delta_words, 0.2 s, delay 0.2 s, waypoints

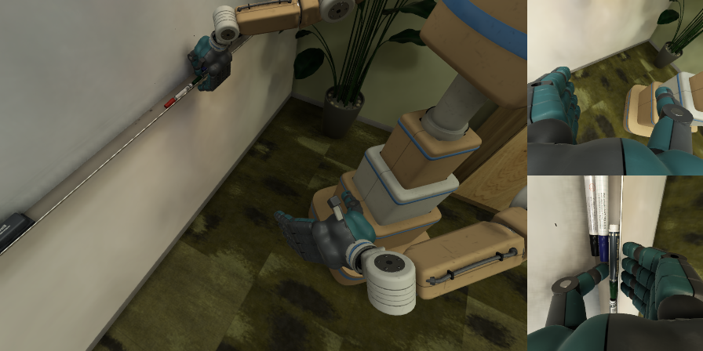R -224 621 902, -44 85 28, 74 52 -42, 21, tips 0 -24 177, 43 23 182, 14 23 182, -14 23 182, -43 23 182. L 144 605 303, -24 62 75, 88 -19 43, 155, tips 0 92 181, 43 -89 184, 14 -89 184, -14 -89 184, -43 -89 184. Camera 1478, 1 82 57, 100 -1 0

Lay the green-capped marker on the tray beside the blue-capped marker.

R right 11 up 27 near 5 tipaway 0 open 16t500491503i500508502m500508502r500508502l500508502 L away 1 tipaway 0 close 1t500500500i500499500m500501500r500501500l500501500
